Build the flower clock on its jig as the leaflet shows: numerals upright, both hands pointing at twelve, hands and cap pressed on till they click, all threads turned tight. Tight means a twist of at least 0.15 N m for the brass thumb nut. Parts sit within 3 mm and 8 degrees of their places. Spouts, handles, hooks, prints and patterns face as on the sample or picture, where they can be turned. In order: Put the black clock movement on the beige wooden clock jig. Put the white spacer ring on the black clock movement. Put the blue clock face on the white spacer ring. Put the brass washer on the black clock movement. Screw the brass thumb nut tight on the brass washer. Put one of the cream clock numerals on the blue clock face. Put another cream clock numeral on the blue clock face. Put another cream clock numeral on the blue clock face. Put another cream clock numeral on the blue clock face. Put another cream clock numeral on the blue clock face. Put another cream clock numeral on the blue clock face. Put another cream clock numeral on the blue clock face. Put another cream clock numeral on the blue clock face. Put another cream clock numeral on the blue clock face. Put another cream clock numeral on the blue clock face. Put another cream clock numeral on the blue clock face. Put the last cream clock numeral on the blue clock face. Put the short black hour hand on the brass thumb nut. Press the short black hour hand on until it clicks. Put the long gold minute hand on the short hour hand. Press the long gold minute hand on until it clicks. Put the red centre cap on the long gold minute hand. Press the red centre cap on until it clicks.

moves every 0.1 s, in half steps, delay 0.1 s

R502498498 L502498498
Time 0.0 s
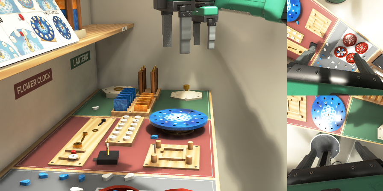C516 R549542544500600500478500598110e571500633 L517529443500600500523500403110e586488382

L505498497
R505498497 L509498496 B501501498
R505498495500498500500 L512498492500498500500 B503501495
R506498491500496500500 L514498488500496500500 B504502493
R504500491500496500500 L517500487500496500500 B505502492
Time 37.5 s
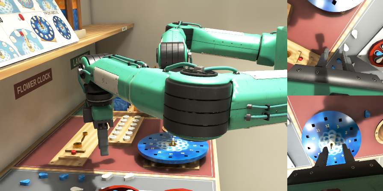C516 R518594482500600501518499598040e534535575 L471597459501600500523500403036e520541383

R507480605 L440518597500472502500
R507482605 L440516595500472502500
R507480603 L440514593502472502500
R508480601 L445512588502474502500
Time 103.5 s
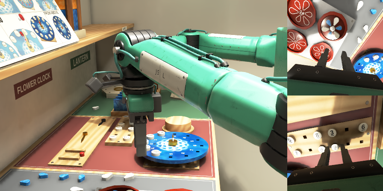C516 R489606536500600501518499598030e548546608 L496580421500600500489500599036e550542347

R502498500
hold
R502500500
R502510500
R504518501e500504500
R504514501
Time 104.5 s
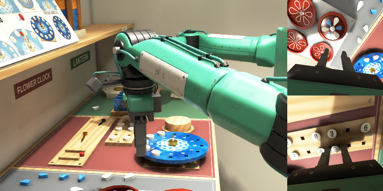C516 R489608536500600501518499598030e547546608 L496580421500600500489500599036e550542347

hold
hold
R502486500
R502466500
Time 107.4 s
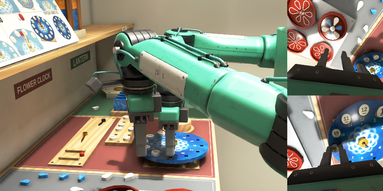C516 R514599459500600501518499598021e530540550 L496580421500600500489500599036e550542347

R504508503
R504508503
R502508500
R502510500
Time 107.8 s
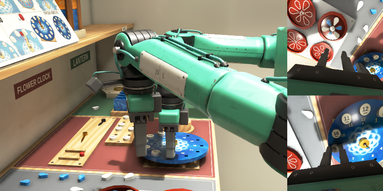C516 R514601459499600501518499598021e530541550 L496580421500600500489500599036e550542347

R502512502
R502512502
hold
hold
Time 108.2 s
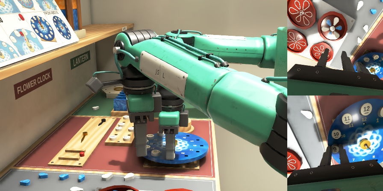C516 R514602459499600501518499598021e530541550 L496580421500600500489500599036e550542347

R502502500
R502498500500500500510
R502498500500500500509
hold
hold
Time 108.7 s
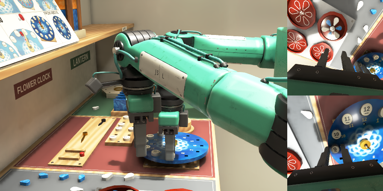C516 R514602459500600501518499598031e530541550 L496580421500600500489500599036e550542347

R504494503
R501484508
R494474519
R479480549
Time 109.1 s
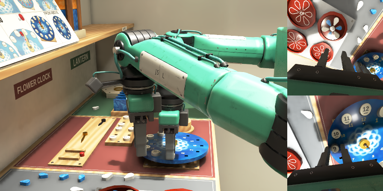C516 R514601459500600501518499598030e530541551 L496580421500600500489500599036e550542347

R463490581
R458498596
R458498598
R456498598
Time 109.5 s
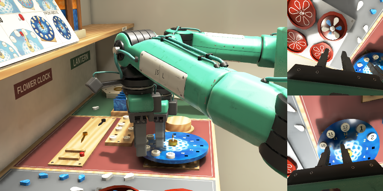C516 R507598474500600501518499598030e531540564 L496580421500600500489500599036e550542347

R456498598
R458502596
R456504598
R456508598
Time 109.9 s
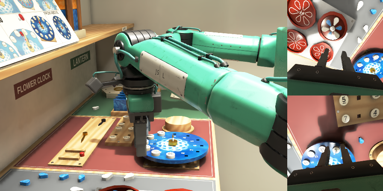C516 R498598495500600501518499598030e535541580 L496580421500600500489500599036e550542347

R456510598500500500500
R456514598
R456514598
R458514596e521506542
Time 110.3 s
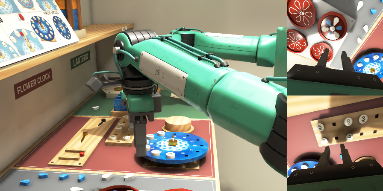C516 R488601516500600501518499598030e539543593 L496580421500600500489500599036e550542347

R459512590
R469508571
R479508549
R491506525
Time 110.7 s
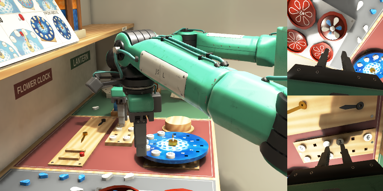C516 R479604535500600501518499598030e544544601 L496580421500600500489500599036e550542347

R498506510
R502502502
R502500500
hold
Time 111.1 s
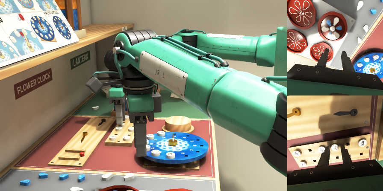C516 R478605538500600501517499598030e544545603 L496580421500600500489500599036e550542347

hold
R502510500
R504518501
R504514501
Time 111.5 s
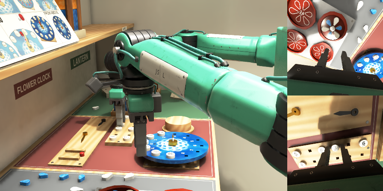C516 R478607538500600501517499598030e544546602 L496580421500600500489500599036e550542347

R502504502
hold
hold
R502498500500500500470
hold
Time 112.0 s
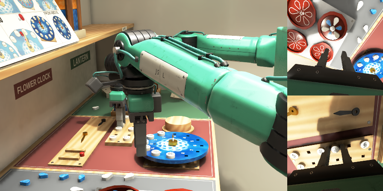C516 R478609538500600501517499598030e544547603 L496580421500600500489500599036e550542347

hold
hold
R502494502
R502476502
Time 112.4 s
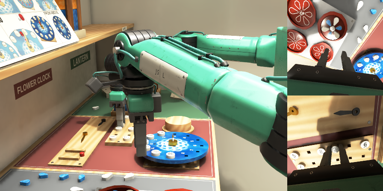C516 R478608538500600501517499598021e544547602 L496580421500600500489500599036e550542347

R506458499
R519464487
R536482472
R557488454
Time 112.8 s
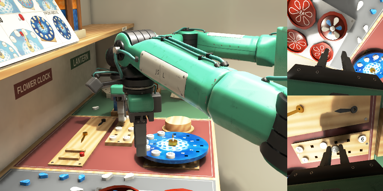C516 R480602536500600501518499598021e544544603 L496580421500600500489500599036e550542347

R574486438
R584484430
R584484428e491486482
R586484428e488482475
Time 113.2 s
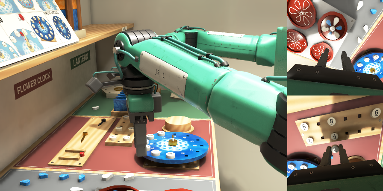C516 R495600522500600501518499598021e544542602 L496580421500600500489500599036e550542347

R587484426
R584486430
R582492432
R565500447
